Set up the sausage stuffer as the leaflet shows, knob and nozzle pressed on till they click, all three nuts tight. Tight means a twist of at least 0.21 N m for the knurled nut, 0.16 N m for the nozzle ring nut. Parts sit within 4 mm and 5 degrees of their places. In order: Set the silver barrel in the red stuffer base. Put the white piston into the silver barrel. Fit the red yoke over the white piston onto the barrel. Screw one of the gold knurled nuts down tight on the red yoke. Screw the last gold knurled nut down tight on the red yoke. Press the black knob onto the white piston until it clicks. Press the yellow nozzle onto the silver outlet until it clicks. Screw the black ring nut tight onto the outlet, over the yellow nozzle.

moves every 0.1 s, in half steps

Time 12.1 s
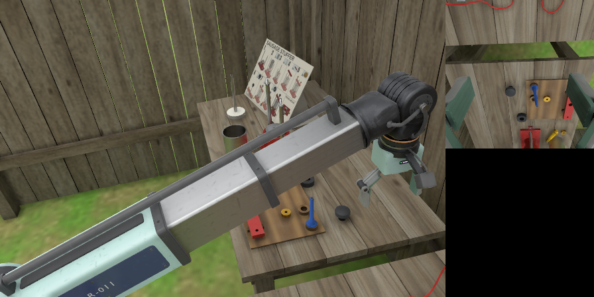C535 R568641395500600500402500481096e545591387

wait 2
R500500497 B501500500
R501500494 B503500500
R502500490 B504500500
R503500487 B505500500
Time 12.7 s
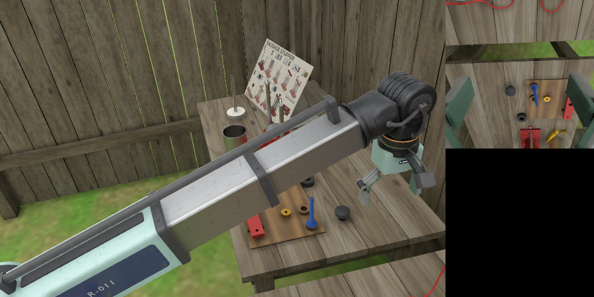C535 R568641395500600500402500481096e545591388

R503500485 B506500500
R503500482 B508500500
R504500479 B509500500
R506500475 B510500500
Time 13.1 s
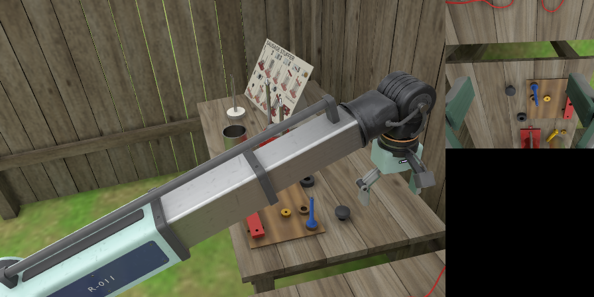C535 R568641396500600500402500481096e545591388

R506500472 B511500500
R505500471 B512500500
R505500468 B512500500
R507500464 B513500500
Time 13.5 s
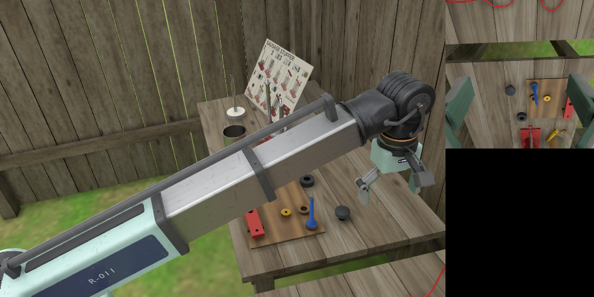C535 R568641396500600500402500481096e545591389

R507500461 B514500500
R508500462 B516500500
R509500460 B516500500
R509500457 B516500500
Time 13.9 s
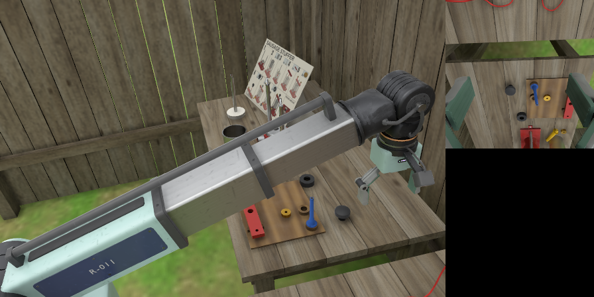C535 R568641396500600500402500481096e544591390

R509500454 B517500500
R508500455 B517500500
R508500455 B518500500
R508500452 B518500500
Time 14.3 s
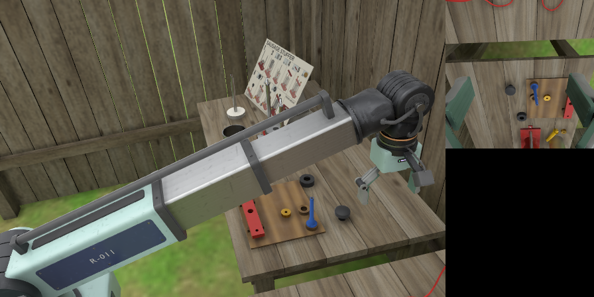C535 R568641396500600500402500481096e544591391

R509500451 B518500500
R509500454 B517500501
R509500451 B517500500
R509500454 B518500500
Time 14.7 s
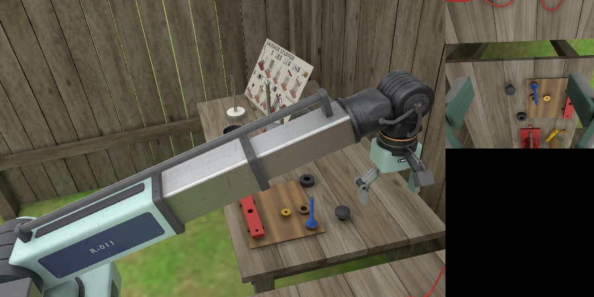C535 R568641396500600500402500481096e544591392

R509500454 B518500500
R509500454 B517500500
R509500454 B516500500
R509500457 B516500500
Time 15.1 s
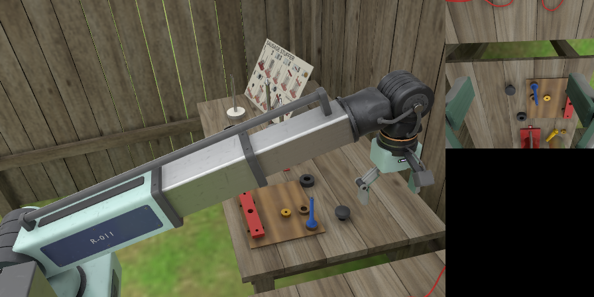C535 R568641396500600500402500481096e544591393

R507500458 B515500500
R507500461 B514500500
R505500462 B514500500
R507500464 B513500500
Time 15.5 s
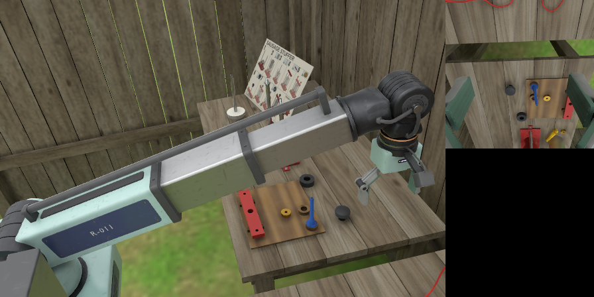C535 R568641396500600500402500481096e544591394

R508500468 B512500500
R506500469 B511500500
R506500472 B510500500
R504500476 B509500500
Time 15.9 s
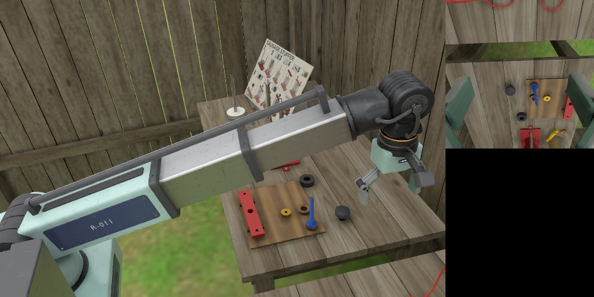C535 R568641396500600500402500481096e544591394

R504500476 B507500500
R503500482 B506500500
R503500485 B505500500
R501500489 B504500500
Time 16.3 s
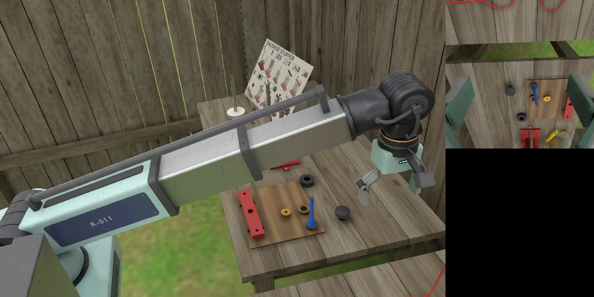C535 R568641396500600500402500481096e544591394

R501500492 B503500500
hold
hold
R498500501
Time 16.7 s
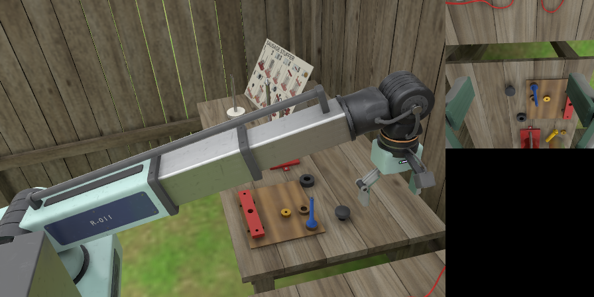C535 R568641395500600500402500481096e544591394

R493502513
R484506531
R469514561500502500500
R456520589500504500460
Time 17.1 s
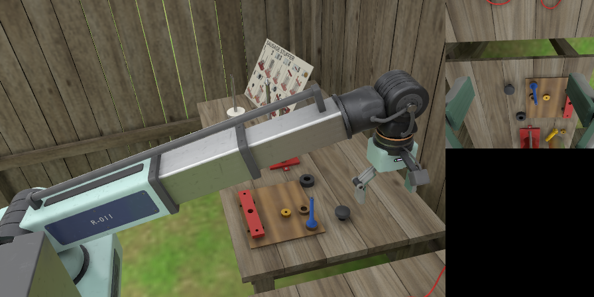C535 R566642399500600500402500481096e542591397

R444524612500508500460
R436528628500514500460
R433530634500518500500
R433530636500524500460
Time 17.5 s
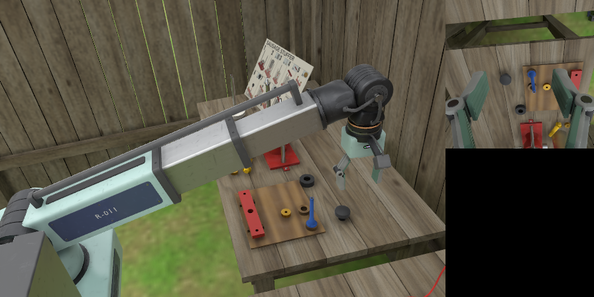C535 R557646417500600500401500487057e533595413

R433530636500526500472
R430530636501528502500
R430530636503530500500
R430530636503532500500
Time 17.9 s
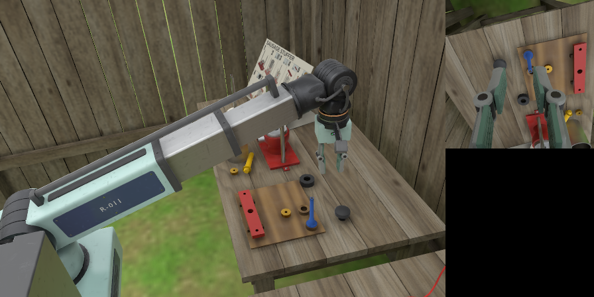C535 R546651438500600499400500502030e523599431

R431530638502532499500
R431530638500532500500
R431530638500530500500
R433530636501530502500
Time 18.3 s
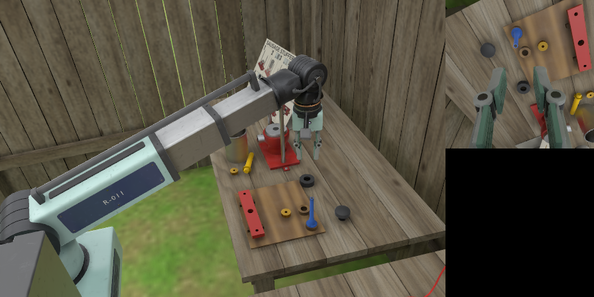C535 R536655459500600499402501518030e514603449

R433530636501530502500
R433532636501532502500
R431532638500532500500
R430532636502532499500
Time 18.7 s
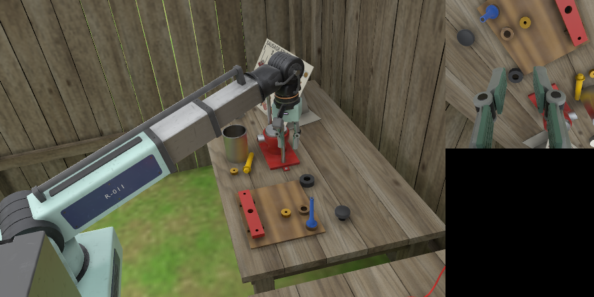C535 R526660480500600499406500534030e505608467

R430532636502532499500
R431532635503530500500
R433534636501530502500
R433534636501530502500
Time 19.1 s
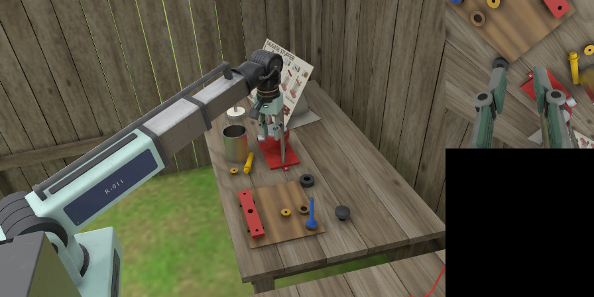C535 R515665501500600500413500549030e496612485

R433534636500532500500
R433534636500532500500
R433536636500530500500
R433536636501530502500
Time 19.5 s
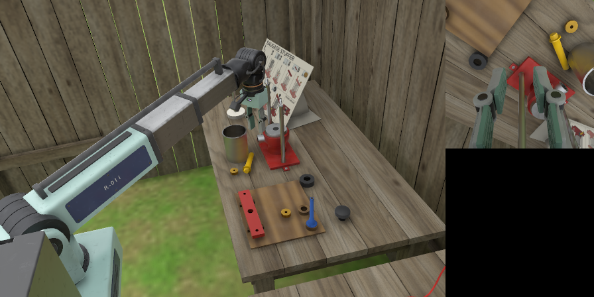C535 R505670522500600499423501563030e488616504

R433536636503526500500
R433538636503524500500
R436542634500518500500
R439544629500514500500
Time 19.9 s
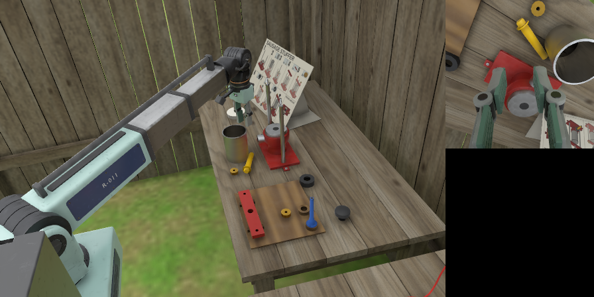C535 R495676543500600500432500573030e480621522

R451544611
R462542590
R478540559
R492536532
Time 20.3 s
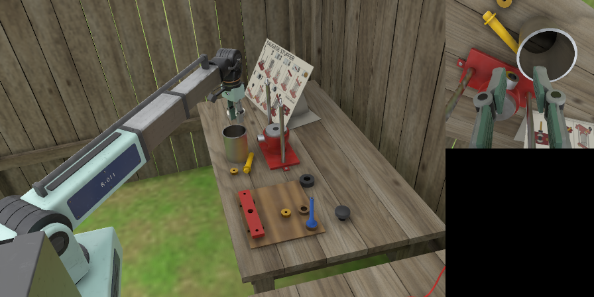C535 R488683558500600499434501575030e475627537

R498528514
hold
hold
hold
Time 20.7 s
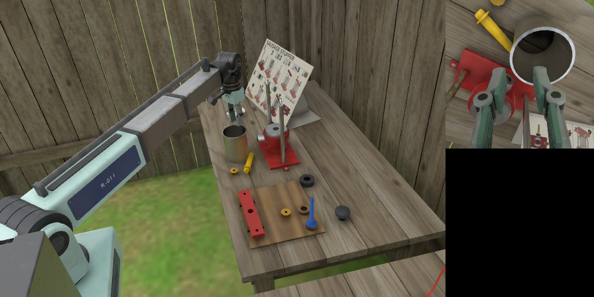C535 R488686560500600500434500575030e475630538

hold
R503508497
R508516494
R512532490
R515542490501502502500
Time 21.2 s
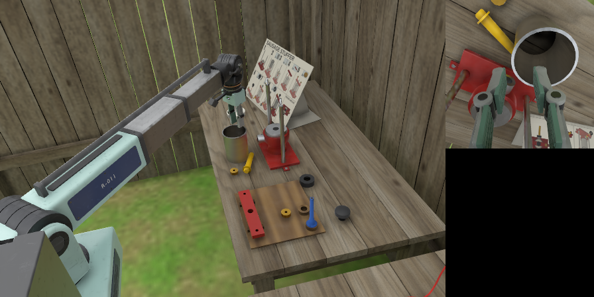C535 R489688559500600500434500575030e476632538

R513544494
R510538497
R506524501500500500500
R503512500
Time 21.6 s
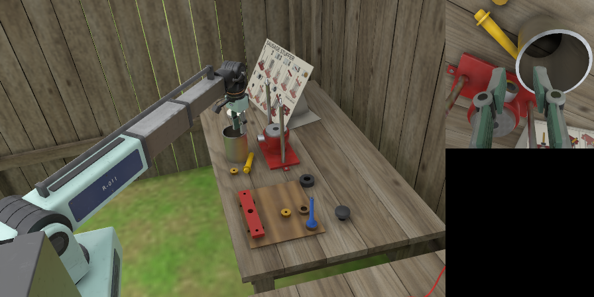C535 R490694558500600500435499576030e478637537

hold
hold
hold
R507512502
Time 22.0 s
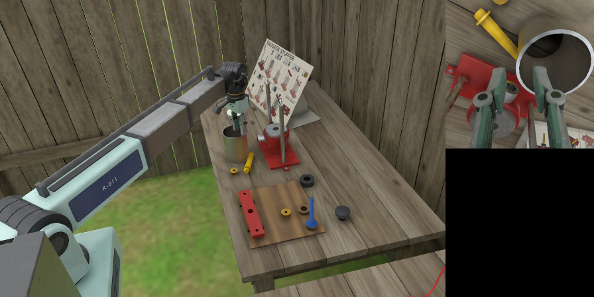C535 R491695559500600500434500576030e478637537

R512524506
R518542509
R518556509
R515568506
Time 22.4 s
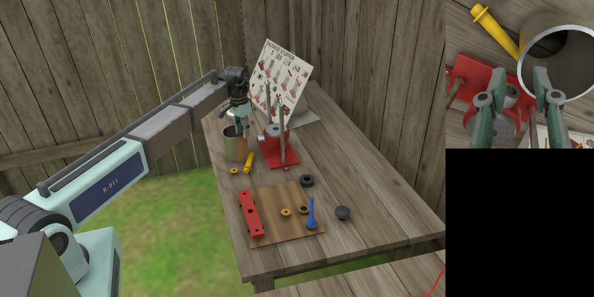C535 R493701560500600500435500576030e480642538

R511570504
R507562502
R501546502
R500528500
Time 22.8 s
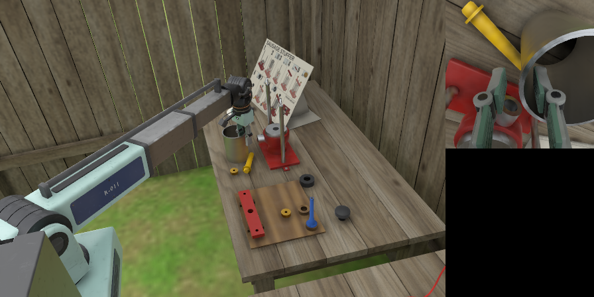C535 R494710560500600500435500576030e481650539

hold
R500506500
hold
hold
R496490498
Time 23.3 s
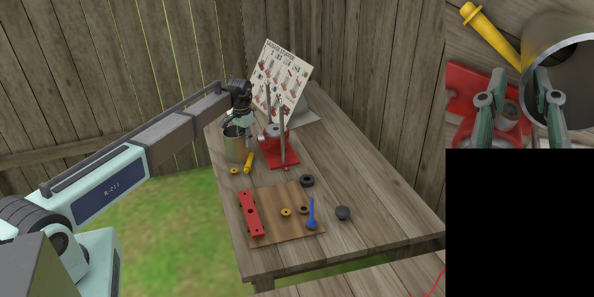C535 R494711560500600500435500576030e481652539

R492478493
R488470492
R488468492
R492476493
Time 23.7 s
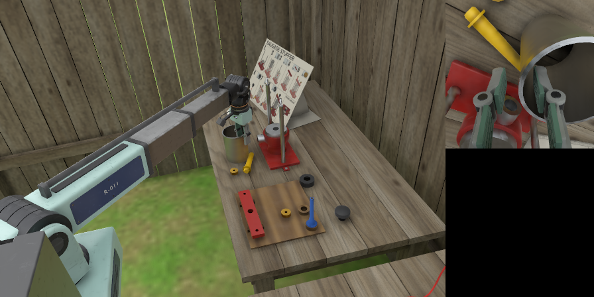C535 R492707559500600500434500576030e480649538

hold
hold
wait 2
R500500500500500500470
hold
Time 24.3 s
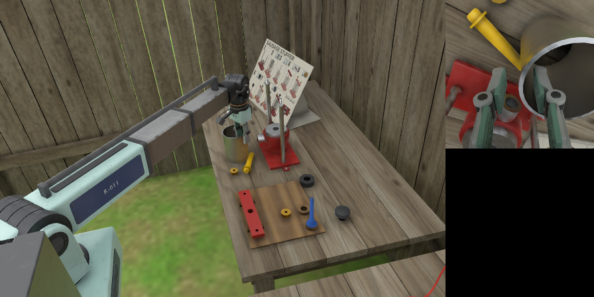C535 R492706559500600500435500576030e479647537

hold
hold
hold
hold
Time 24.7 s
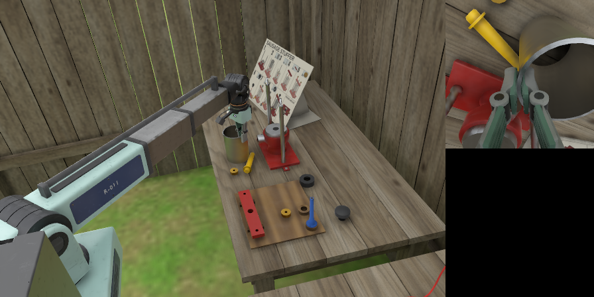C535 R492706559500600500435500576004e479647537

R500496500
R500484500
R500462500
R503424495
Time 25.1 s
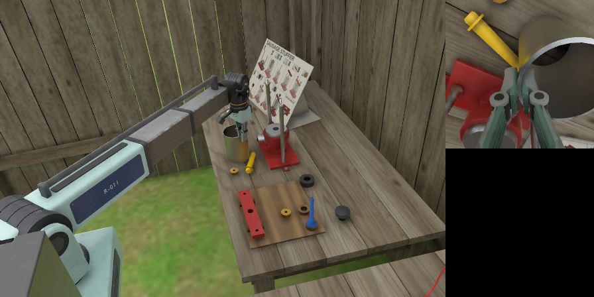C535 R492705559500600500434500576004e479646537

R507390487
R516362475
R521350465501506502500
R525350461503536500500
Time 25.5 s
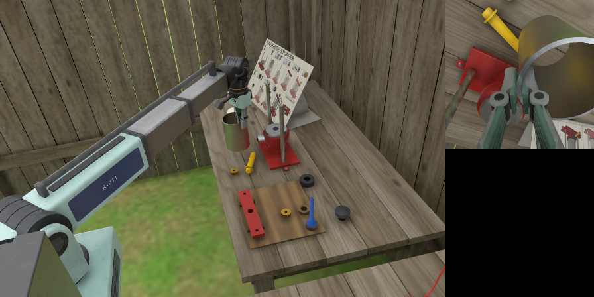C535 R494687556500600500435500576004e480630535

R531358462502570499500
R537376470502602499500
R546396484502618499500
R555426504503624500500
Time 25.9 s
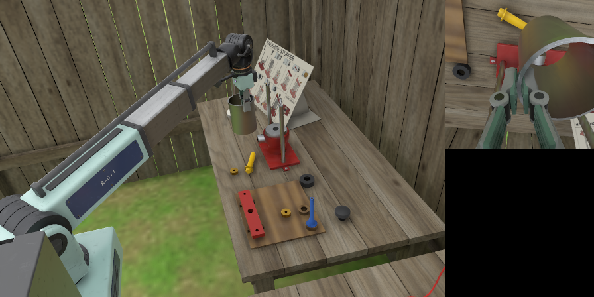C535 R499667551501600500473500596004e485613530

R564454525504626499500
R571490543504632499500
R574518553506634501500
R564546551506620501500
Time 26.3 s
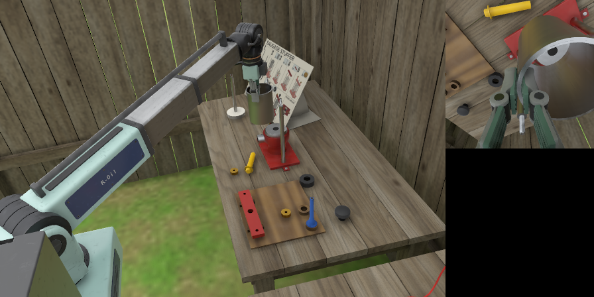C535 R509663556502600501540499592004e494609535

R551566544506596501500
R531568526504562499500
R517556515
R505536503502514499500
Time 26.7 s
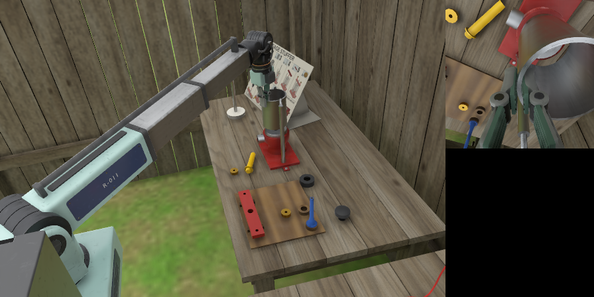C535 R516673561502600502574498567004e500618540

hold
hold
hold
hold
R500502503
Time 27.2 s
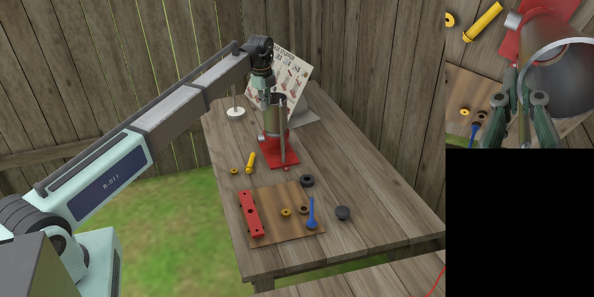C535 R516675561502600502576498565004e500620540

R500506503
R500518503
R500526500
R500528500
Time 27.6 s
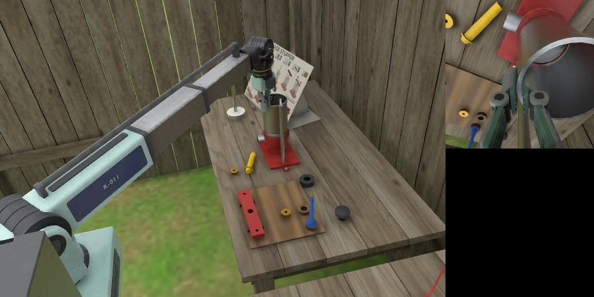C535 R516678562502600501575498566004e500622541

R500526500
hold
hold
hold
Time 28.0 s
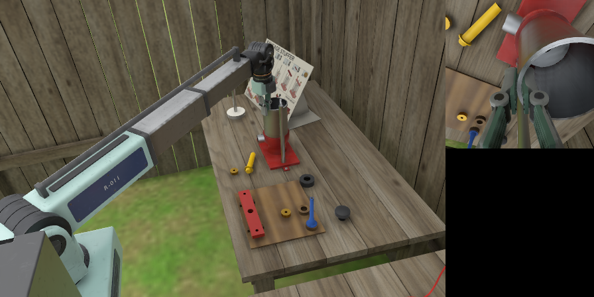C535 R516681562502600502575498566004e500625541

hold
R500502500500500500513
hold
hold
hold
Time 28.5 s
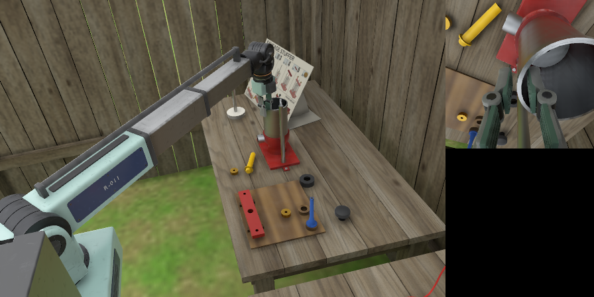C535 R516681562502600502575498566019e500625541

hold
hold
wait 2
R500486500
R500470500
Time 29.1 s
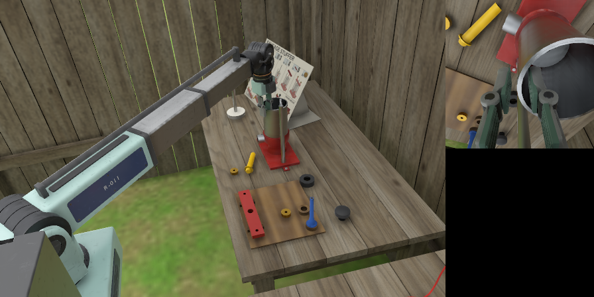C535 R516681562502600502575498566019e500625541

R497448503
R492434509500498500500
R477436532502492499500
R460450555503482497526
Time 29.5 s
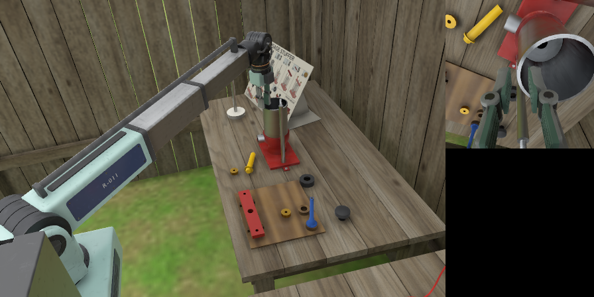C535 R514671564502600502574497567019e499618542

R440468582508462494500
R425486601511440488500
R417500613513422482500
R413508621515410477500
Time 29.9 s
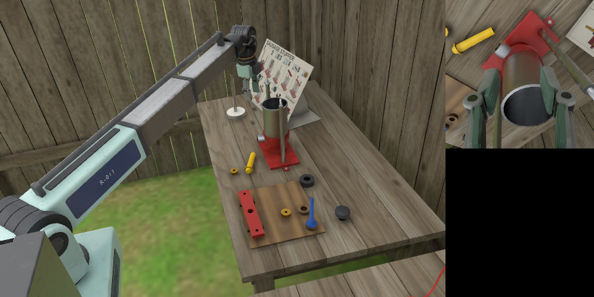C535 R503669579507599509550489586045e489615551

R417510626514404473500
R423506631512402470500
R431500635509402467500
R440496639510402464500
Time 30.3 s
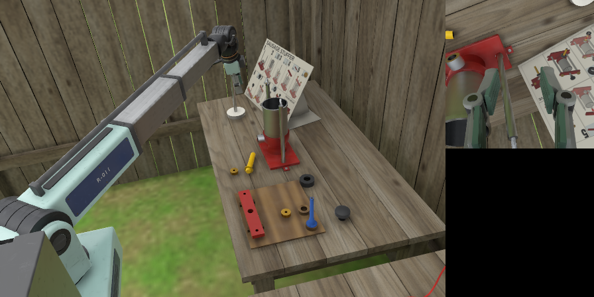C535 R492670599515597520499480598045e474617563

R448490642507404461500
R457484645505404458500
R466478648502406455500
R473476648501408453500
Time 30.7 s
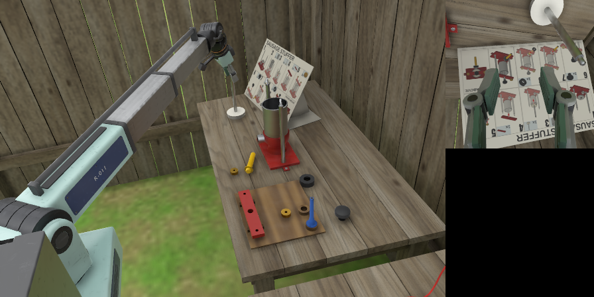C535 R485668621522592532447484583045e464617578

R479482646500418456500
R480490642500432462500
R487508624500452472500
R492526599501470482500
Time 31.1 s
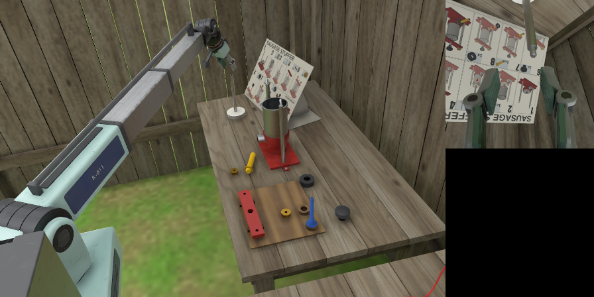C535 R483666642527587541420497560045e459618594

R497538564500484490500
R500542536
R503532516
hold
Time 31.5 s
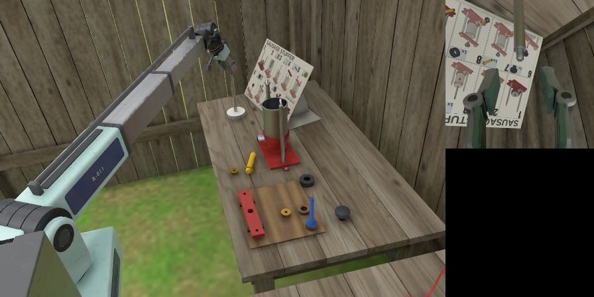C535 R482672649528587542417500556045e459624601

hold
hold
hold
R505512506
R510526512
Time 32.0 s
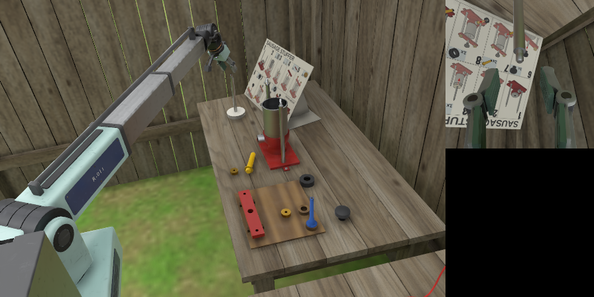C535 R483673649528587542417500556045e459625601

R512546518
R512562518
R510574515
R506576511
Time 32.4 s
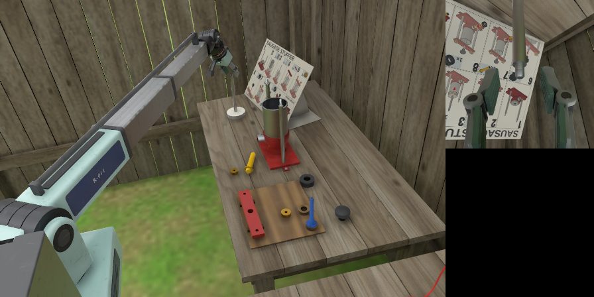C535 R484681651528587542417500556045e460632604

R505566506
R501552502
hold
R500514500
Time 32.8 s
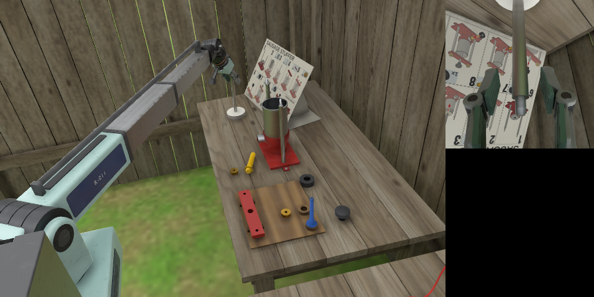C535 R485690652528587542417500556045e461640605

hold
hold
hold
hold
R500500500500500500460
